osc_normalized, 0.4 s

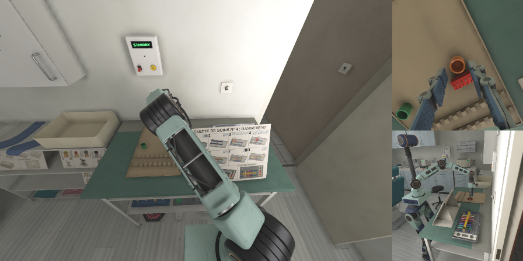R 608 272 75, 0 0 -100, -26 -97 0, 42. Base. Camera 2 131 682, 72 -3 -69, -4 -100 0

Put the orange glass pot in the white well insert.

[0.000, 0.000, -0.168, 0.000, 0.000, 0.000, 0.39, 0.000, 0.000, 0.000]
